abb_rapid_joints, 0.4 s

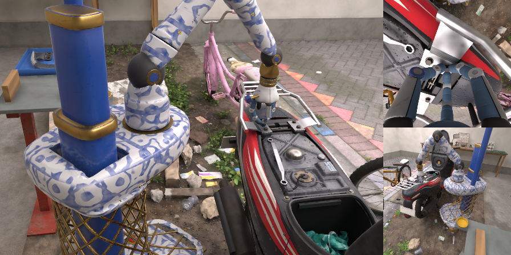R joints 20 37 -9 110 9 34 -82, 453 -195 49, 0 0 -100, 67 74 0, 8, tips 0 -12 145, 10 6 145, -10 6 145. Torso joints 480. Base. Camera -671 -775 705, 68 55 -49, 64 -76 3
MoveAbsJ [19.6,36.7,-8.5,109.7,9.1,34.4,-81.6], vmax, fine, tool0;
g_MoveTo 7.6;
Set_thumb [0.0,-12.0,145.4];
Set_index [9.9,6.3,145.4];
Set_middle [-10.2,5.6,145.2];
Set_torso [479.5];
Set_base [0.0,0.0,0.0];

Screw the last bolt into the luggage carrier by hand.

MoveAbsJ [8.6,38.6,-22.5,109.5,23.9,36.9,-40.0], vmax, fine, tool0;
g_MoveTo 0.0;
Set_thumb [0.0,-4.1,141.5];
Set_index [-0.1,-1.7,139.3];
Set_middle [0.4,-0.1,139.2];
Set_torso [478.5];
Set_base [-0.2,0.0,0.0];
